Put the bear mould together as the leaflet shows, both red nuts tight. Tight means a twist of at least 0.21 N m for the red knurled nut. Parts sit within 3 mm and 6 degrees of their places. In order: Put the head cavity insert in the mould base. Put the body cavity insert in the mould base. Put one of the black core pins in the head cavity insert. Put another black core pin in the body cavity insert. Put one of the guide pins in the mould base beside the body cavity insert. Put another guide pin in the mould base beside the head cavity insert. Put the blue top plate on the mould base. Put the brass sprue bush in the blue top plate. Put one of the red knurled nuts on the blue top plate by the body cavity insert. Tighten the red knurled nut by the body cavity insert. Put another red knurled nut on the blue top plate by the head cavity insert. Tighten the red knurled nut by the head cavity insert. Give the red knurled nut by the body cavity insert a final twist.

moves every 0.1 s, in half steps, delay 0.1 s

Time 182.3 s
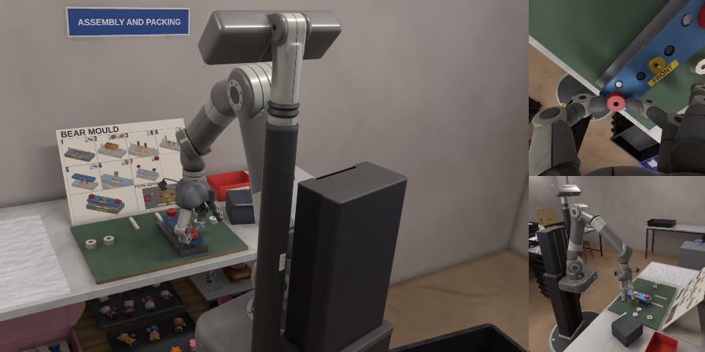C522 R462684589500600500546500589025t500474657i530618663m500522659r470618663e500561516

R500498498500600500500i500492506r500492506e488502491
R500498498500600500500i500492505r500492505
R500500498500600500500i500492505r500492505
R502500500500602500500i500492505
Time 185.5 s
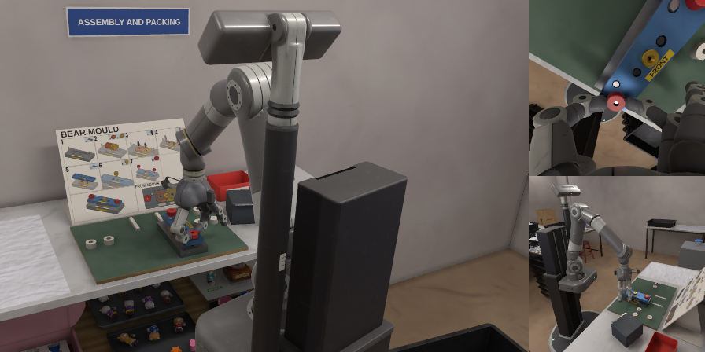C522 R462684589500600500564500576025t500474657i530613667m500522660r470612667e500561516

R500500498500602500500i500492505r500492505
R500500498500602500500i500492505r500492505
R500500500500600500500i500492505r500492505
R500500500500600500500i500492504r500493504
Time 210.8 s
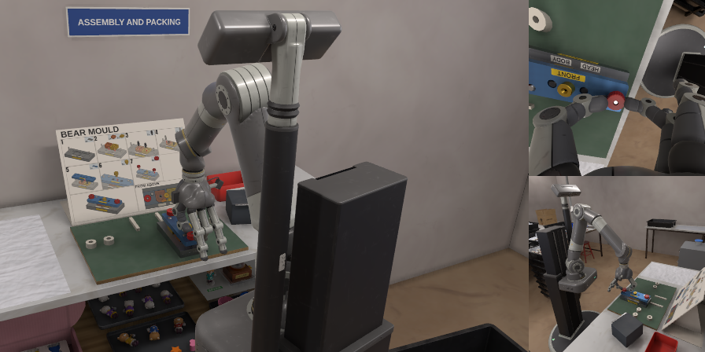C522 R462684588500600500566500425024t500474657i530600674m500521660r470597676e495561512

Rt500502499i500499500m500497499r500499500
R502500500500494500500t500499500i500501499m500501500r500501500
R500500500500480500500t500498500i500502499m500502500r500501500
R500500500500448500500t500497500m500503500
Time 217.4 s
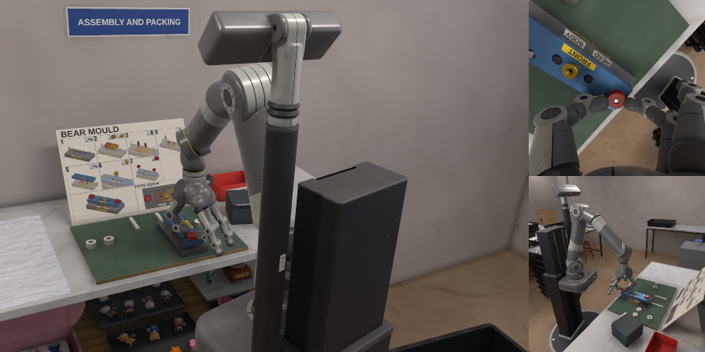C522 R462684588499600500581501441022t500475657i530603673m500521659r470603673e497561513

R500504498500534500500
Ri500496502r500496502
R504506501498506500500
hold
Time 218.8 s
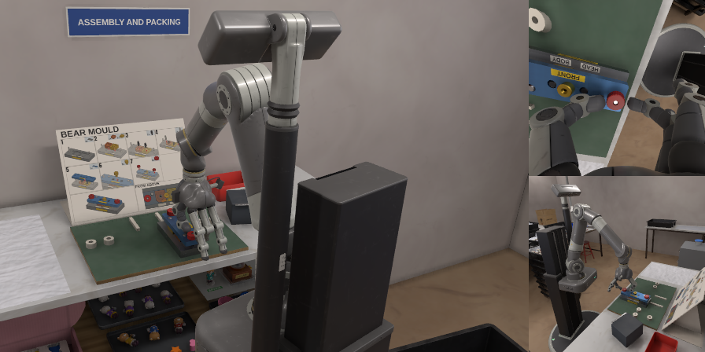C522 R462684588500600500566500425038t500468658i530607670m500529660r470607670e496561512

R500498500t500501500i500512490r500512490
R500492500i500506495r500506495
R500486500i500504497
R500482500
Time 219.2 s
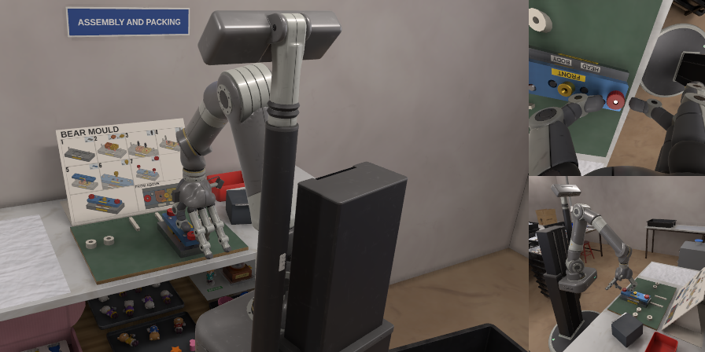C522 R462683588500600500566500425038t500468658i530618663m500529659r470618663e497561512

R500480502500492500500i500505496m500501500r500505496
R494478509500472500500i500504496m500501501
R490480516500450500500r500503497
R487486522500436500500i500504497
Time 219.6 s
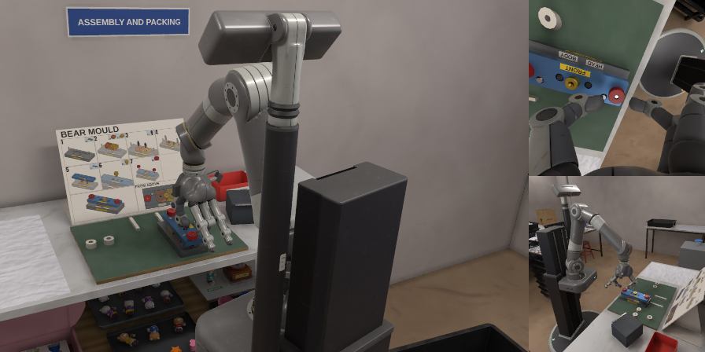C522 R461678590500600500576500435039t500468658i530622660m500530660r470622659e499561513

R487492524500428500500r500503497
R487494524500426500500
R487494524500426500500i500502499r500504496
R487494522500426500500
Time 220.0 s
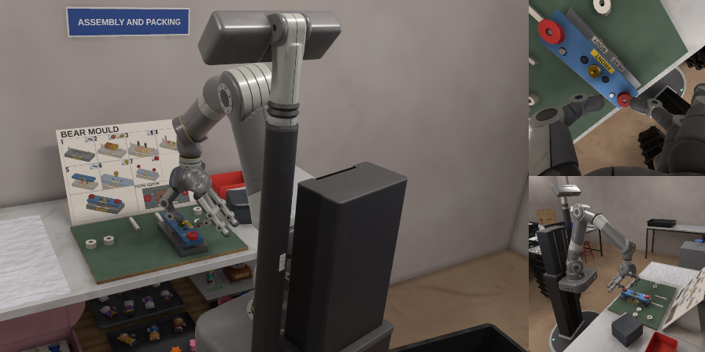C522 R458676595500600500599500485039t500468658i530625657m500530660r470622660e495562516

R487496524500424500500
R487496524500424502500r500504496
R487498524500426502500r500503497
R487498524502426500500
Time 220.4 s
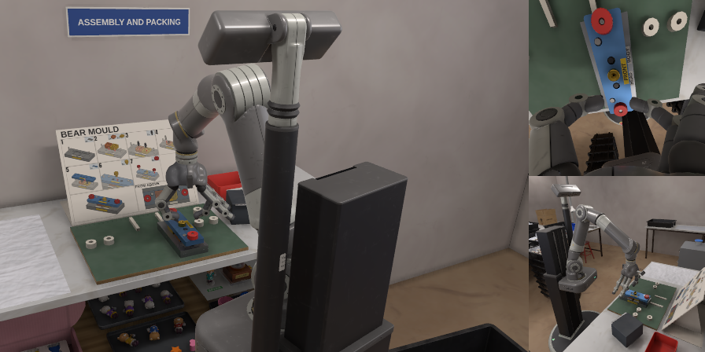C522 R455675600500600499591500542039t500468658i530624658m500530660r470622660e492564520

R487498524502426500500
R487500524500426500500
R486500526500426500500
R486500526500424500500r500503497
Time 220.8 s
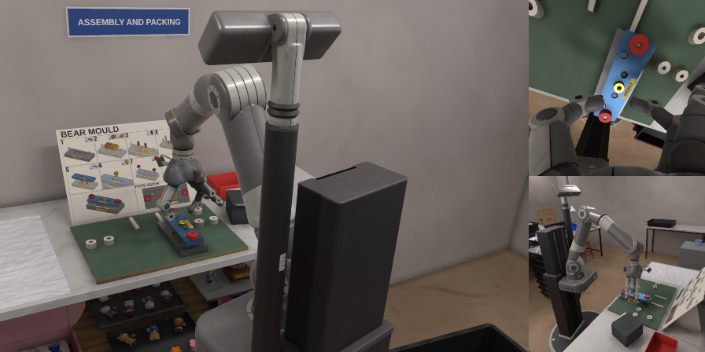C522 R452675605500600500554500584039t500468658i530624658m500530660r470621660e489565524

R487500524500424502500
R486500526500426502500
R486502526500426500500r500503497
R484504525502426500500
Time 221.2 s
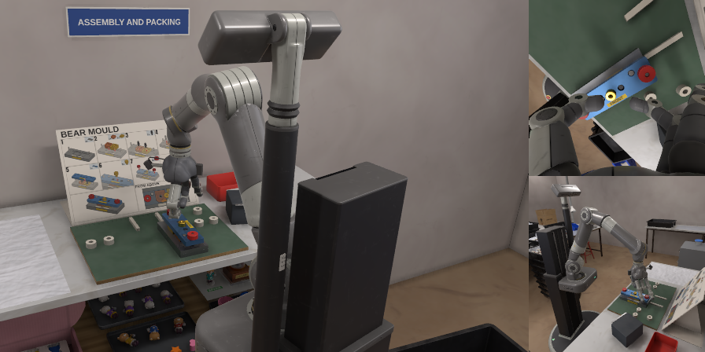C522 R449675611500600500499500600039t500468658i530624658m500530660r470620661e487567530

R484502525502426500500e488510520
R486504526500426500500r500503497
R484506527500426500500
R486506528500426500500r500503497
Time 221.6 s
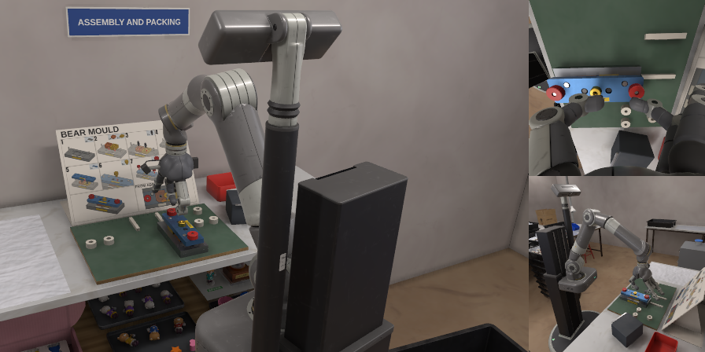C522 R445676616500600500445500583039t500468658i530624658m500530660r470619662e485570535

R486506528500432500500r500503497
R484510525500446502500r500503497
R487512522500462502500
R496506511502480500500r500505496
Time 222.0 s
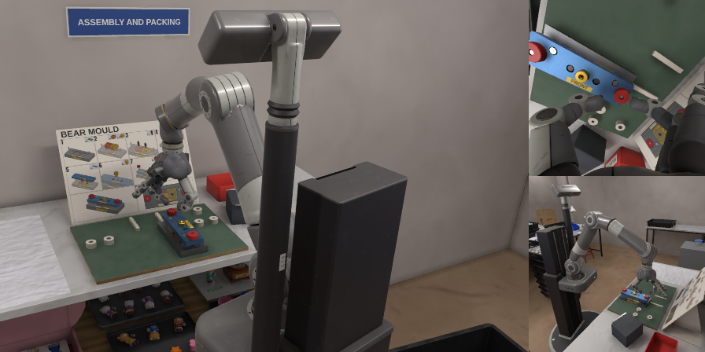C522 R442678622500600499413500549039t500468658i530624658m500530660r470616664e484573541

hold
hold
R500500500r500505496
R500504500r500504496
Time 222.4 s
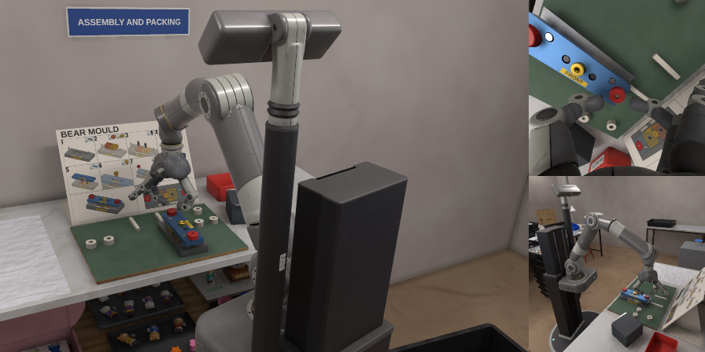C522 R442679623500600500410500544039t500468658i530624658m500530660r470621661e484573541

R500516502
R498524502r500504496
R498526502r500503497
R500520500t500505500m500495500r500504496
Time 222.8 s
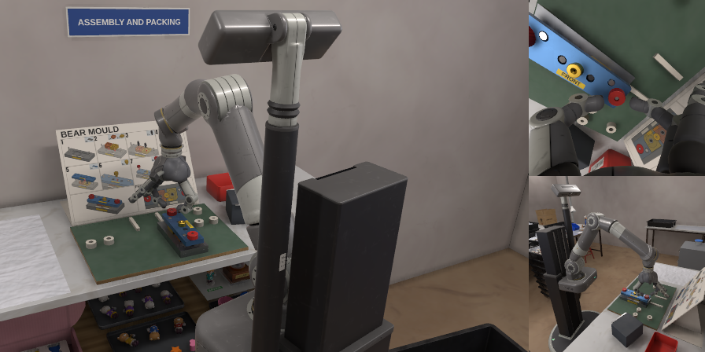C522 R441682623500600500410500544039t500468658i530624658m500530660r470621661e483574543

hold
Rm500495500
Rt500503500m500495500
Rt500503500m500495500
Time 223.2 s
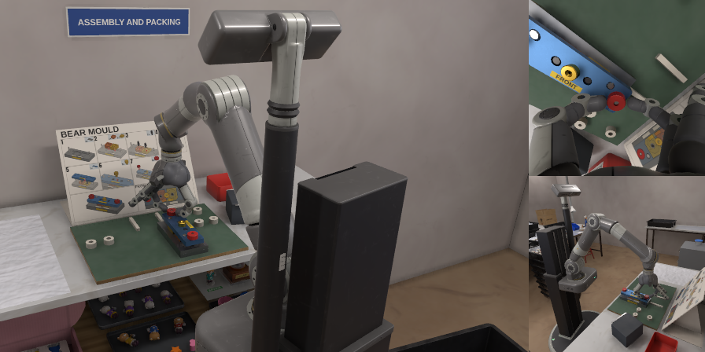C522 R441684623500600500410500544030t500472658i530624658m500526660r470620661e482574543

Rm500495500
Rt500499499m500499499
Rt500503497i500499501m500491495r500503497
Rt500508495i500495504m500484491r500499501
Rt500512494i500491507m500480489r500495504
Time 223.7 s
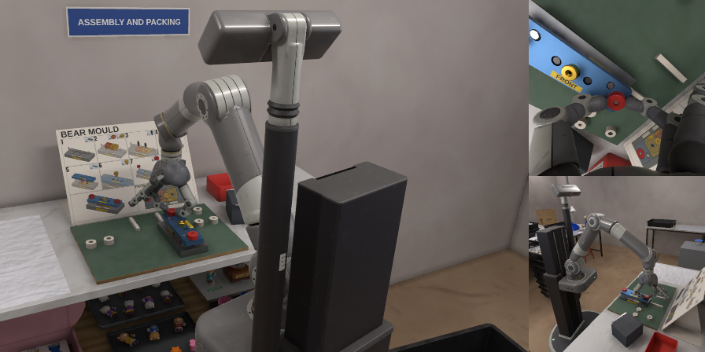C522 R441684623500600500410500544024t500474657i530622659m500521659r470618662e482574543

R502498500500512500500t500511495i500491507r500494505
R502498500500544500500t500512495i500492506m500480490r500493505
R502498500500574500500i500492505r500494504
R502498500500584500500i500492505r500495504
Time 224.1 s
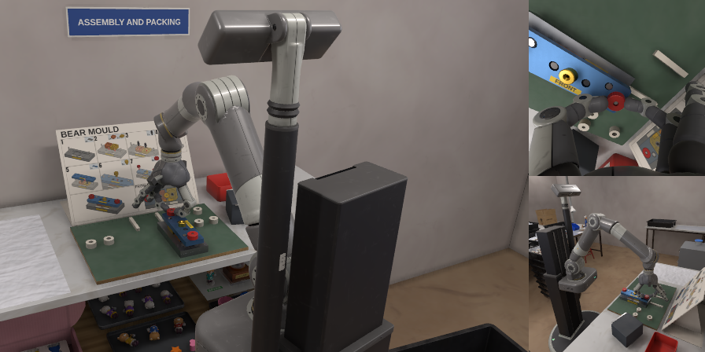C522 R441684624500600500423500563023t500475657i530613666m500521659r470612667e481575542

R502498500500586500500i500492505r500494504
R500498500500586500500i500492505r500494504
R500498500500586500500t500512495i500492505r500497502e475508484
R502498500500586500500i500493504r500498501
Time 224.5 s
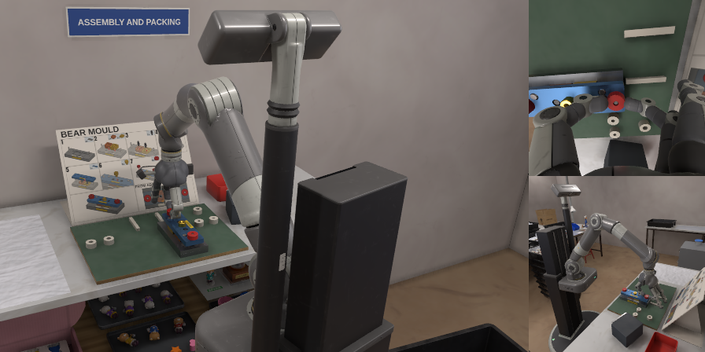C522 R442684624500600500477500597023t500475657i530604672m500521660r470606672e476576540

R502498500502586500500
R502498500502586500500
R500500500500586500500r500498501
R500500500500588500500
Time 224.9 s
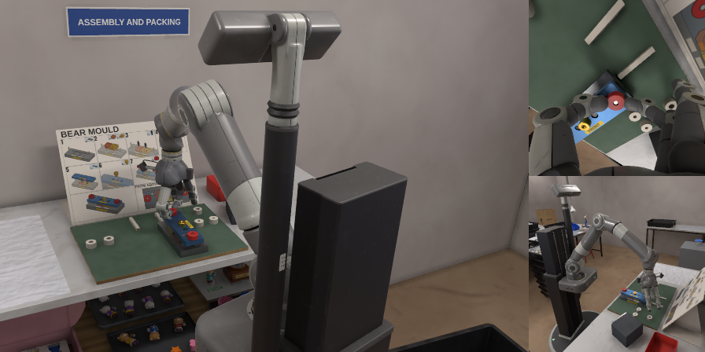C522 R442684624500600500541500591023t500475657i530598675m500521660r470604672e471578537

R500500500500588500500
R500500498500586500500i500499500r500498501
R500500498500578500500
R502500498500556500500e474512486
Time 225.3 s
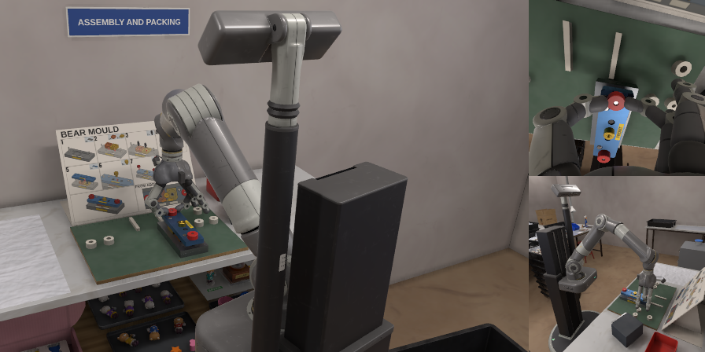C522 R442684624499600500588501548023t500475657i530597675m500521660r470602673e466580534

R500502498500530498500i500497501r500498501
R500502500500514498500
hold
hold
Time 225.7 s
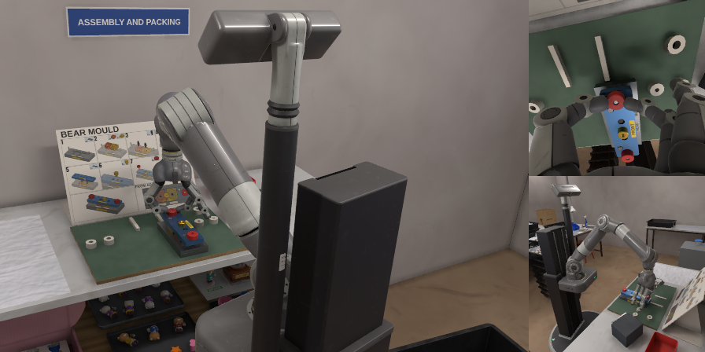C522 R442684623500600500596500528022t500475657i530595676m500520660r470601674e463581533

Rt500508497m500486494r500499500
R500502500t500502499m500496499r500499500
Rt500499500i500501500m500501500r500501500
Rt500497500m500502500
Rt500496500m500503499r500501500
Rt500494500i500503498m500506500r500502498
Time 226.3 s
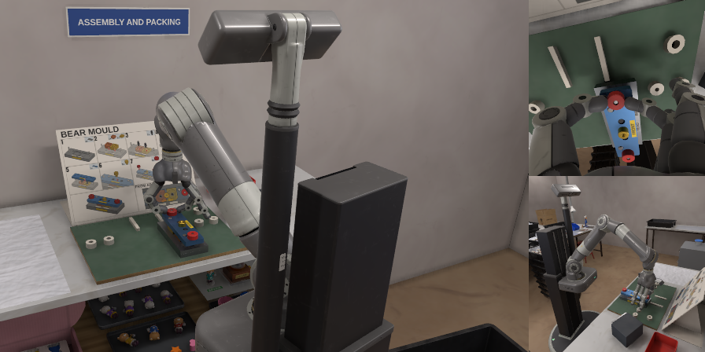C522 R442684624500600500596500528027t500472657i530596676m500523660r470601674e463582533

Rt500493501i500515491m500508500r500511493
Rt500496501i500520488m500506500r500513491
Rt500499501i500516490m500503500r500516489
R500500500500498500500t500502500i500514491m500499500r500513490
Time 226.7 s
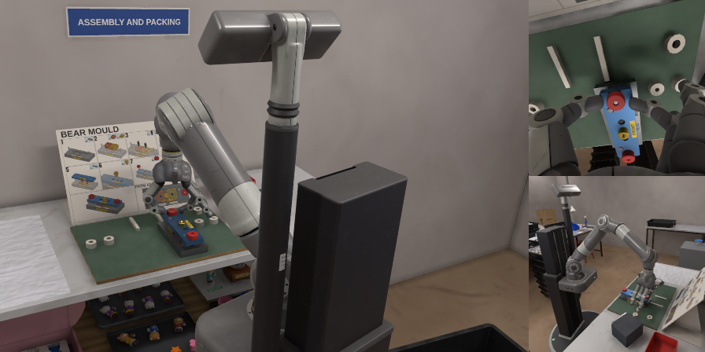C522 R442684624500600500596500528039t500467658i530613666m500530660r470613666e463582533

R500500500500492500500i500511492r500511491
R500500500500472500500i500509493r500507494
R500500500500434500500
R500500502500406500500
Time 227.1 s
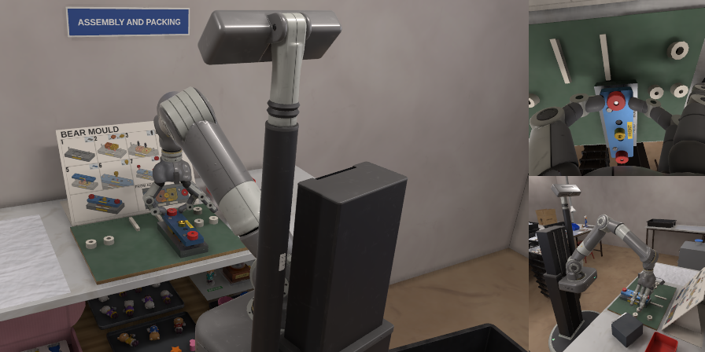C522 R442684623500600500585500552036t500469658i530624658m500528660r470623658e466580534

R500498502500396500500r500501499
R500498500500406500500
R500498500500440502500
R500500500500472502500t500505500m500495500
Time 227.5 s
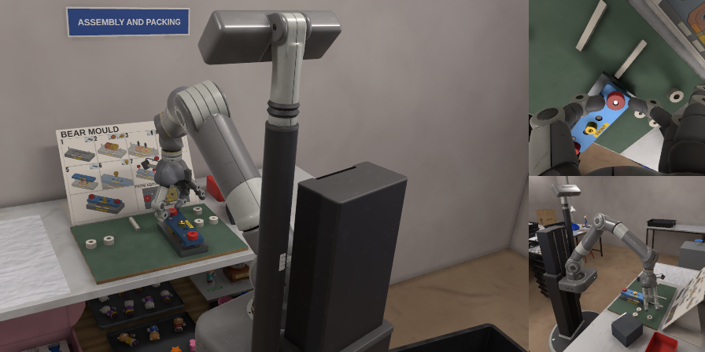C522 R442684624500600500536500593036t500469658i530624657m500528660r470624657e472577537

R500500500500490500500
Rm500495500
Rt500499500m500495500
Rm500495500
Rt500502498m500495497r500499501
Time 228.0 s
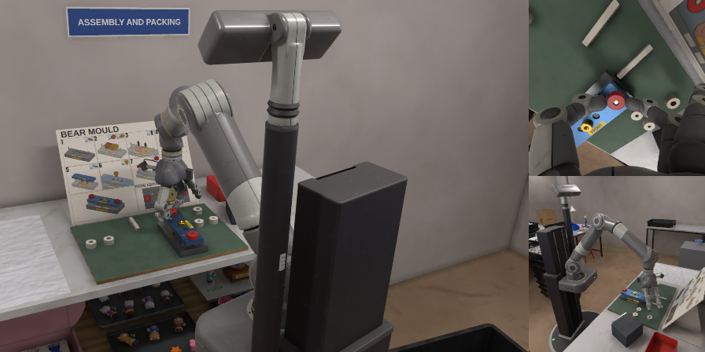C522 R442684624500600500532500595027t500471658i530624657m500522661r470624657e473577538

Rt500508496i500496503m500488494r500495505
Rt500513494i500492506m500482489r500493506
R500500498500512500500i500492507m500482490r500493506
R500498498500542500500t500513495i500492506m500480490r500492506
R500500500500566500500i500492506r500492506
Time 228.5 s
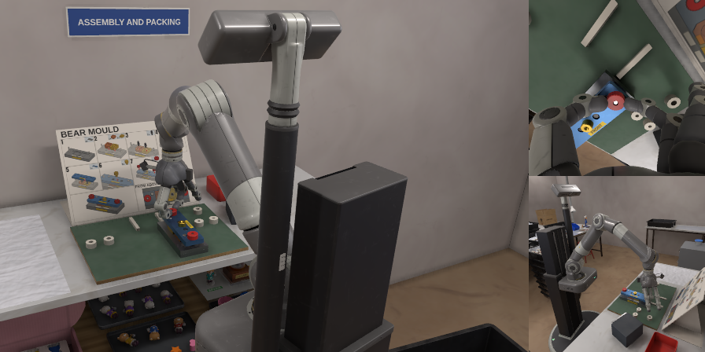C522 R442684624500600500539500592023t500474657i530618663m500521659r470618663e472578537

R498500500500574500500i500492506r500492506
R500502500500576500500i500497502r500492505
R500504498500578500500r500492505
R500506498500570500500r500493504e470518486
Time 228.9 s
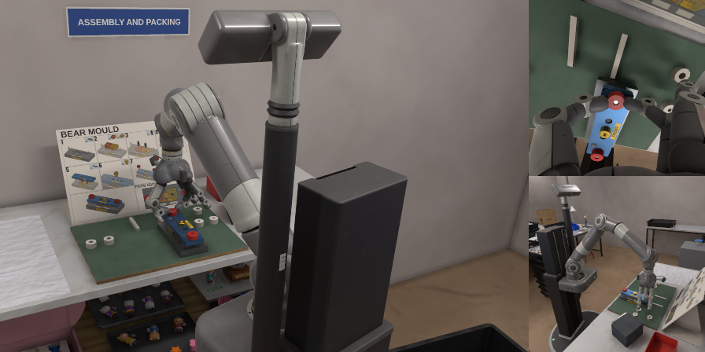C522 R442683624499600500586501551023t500475657i530608670m500521660r470607670e467579535

R500508498500548498500i500499501m500480489r500492504
R500508498500526498500i500497502
R500508500498512500500r500494503
Ri500499500r500494503
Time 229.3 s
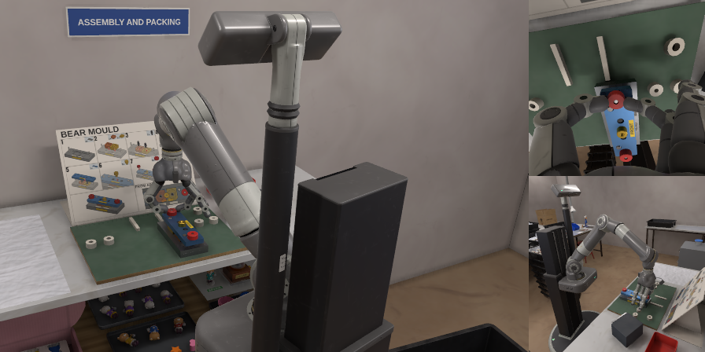C522 R442683624500600500596500529022t500475657i530606672m500520659r470599674e464581533

hold
Ri500500499
Rt500507497i500499500m500488494r500499500
Rt500501499i500500501m500497499r500502499
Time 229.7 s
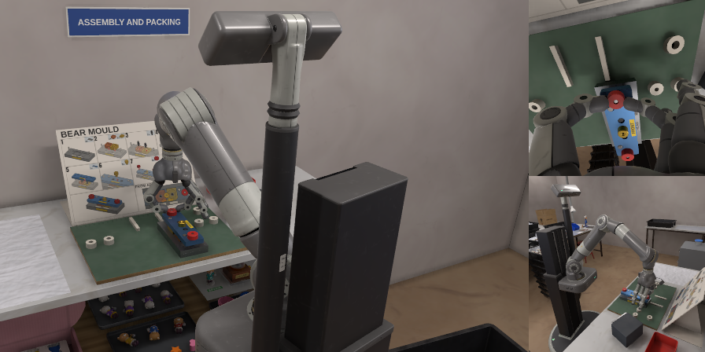C522 R442683624500600500596500529022t500475657i530605671m500520659r470595676e464581533

R500506500t500499500i500500501m500501500
Rt500497500m500502500
Rt500496500m500504500
Rt500492502i500503498m500508501r500506497
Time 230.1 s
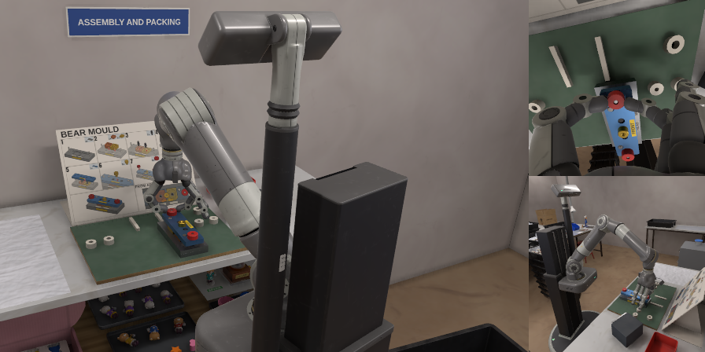C522 R442684624500600500596500528027t500472656i530605672m500523659r470597675e464582533

Rt500493501i500510493m500509501r500516491
Rt500497501m500506501r500519489
Rr500516489
R500498500i500510491r500513490
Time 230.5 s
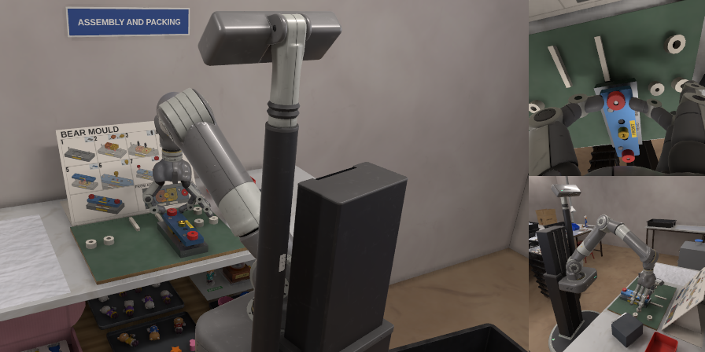C522 R442684624500600500596500529039t500468657i530614666m500530660r470616665e464582533

R500492500i500510492r500506495
R500486500i500507494r500504496
R500482500i500505495r500505496
R500474498t500494502m500506503r500505496
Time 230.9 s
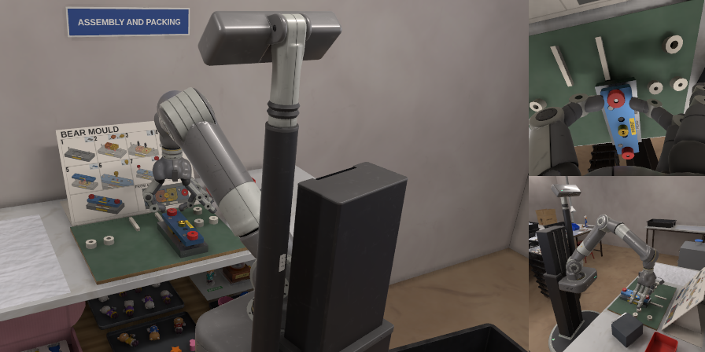C522 R442681624500600500596500529038t500468658i530623659m500530660r470618663e465581533

R503462497502500500500t500491509i500502498m500515515r500507494
R506448491506498501500t500478518m500518516
R512432480512492502500t500478516m500515512
R517428469515488505500m500512505
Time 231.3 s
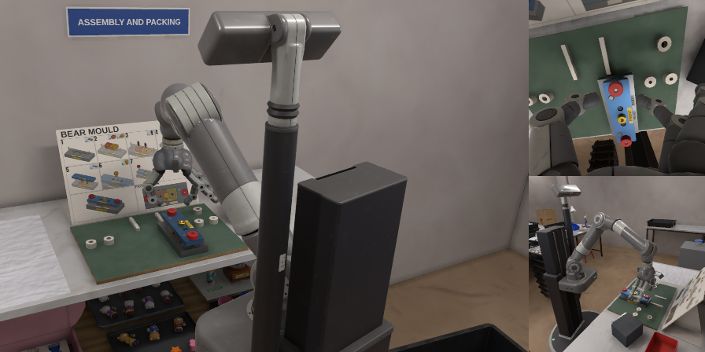C522 R443670621499600505595500531074t500451672i530625657m500548676r470624657e471575526

R522442464519486508500m500508502
R522462462521484508500t500495501
R523470460521484508500t500501499
R522476462519486506500t500501499
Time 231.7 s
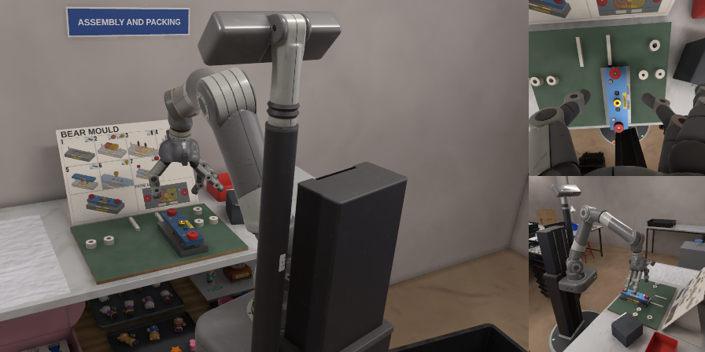C522 R448660613490598520591500542091t500441677i530625657m500555678r470624657e492563513

R521488468515488507500
R518498471513490507500
R518502471511490506500
R516500471513490507500
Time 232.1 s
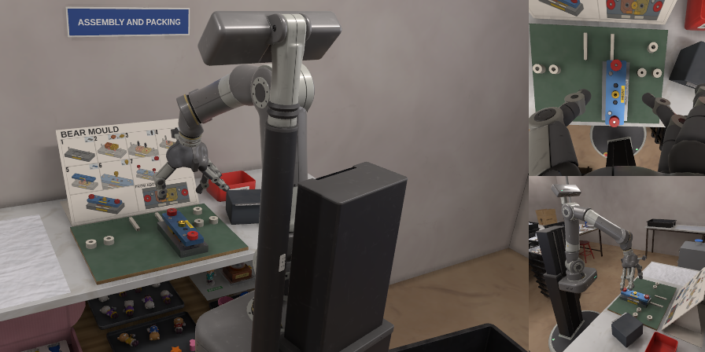C522 R452658606482594530586500551090t500442676i530625657m500555678r470624657e520559513

R516504471513490507500e601506507
R516508471511490506500e571506493
R510508482
R504504493502498502500
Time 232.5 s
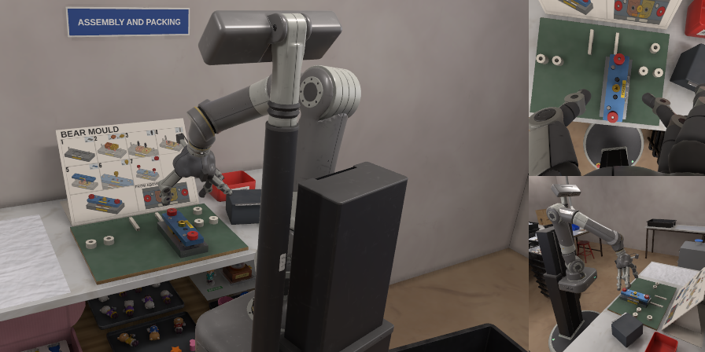C522 R455659601477591535583500555090t500442676i530625657m500555678r470624657e536560513

R498502498500500500500
hold
hold
hold
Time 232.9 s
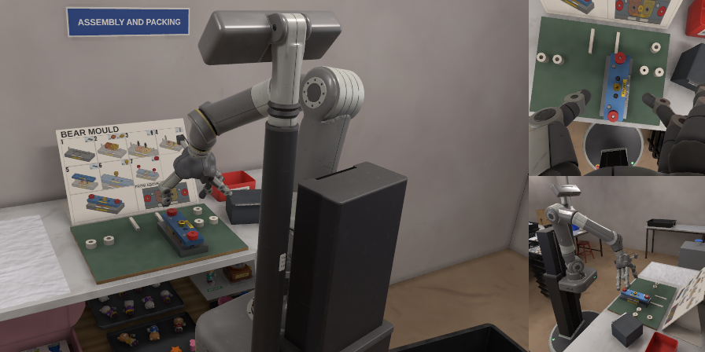C522 R455660601477591535583500556090t500442676i530625657m500555678r470624657e537560513

hold
hold
hold
hold
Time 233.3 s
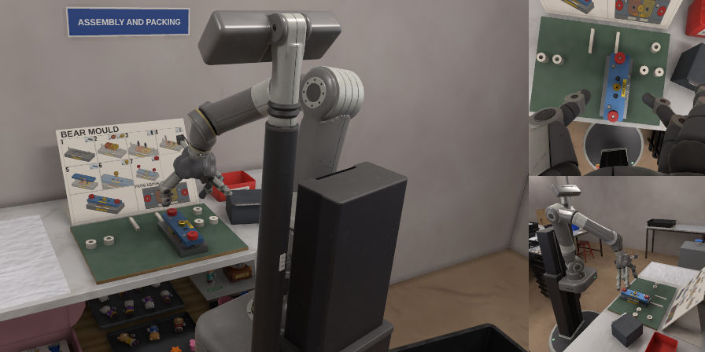C522 R455660601477591535583500556090t500442676i530625657m500555678r470624657e536560513

hold
hold
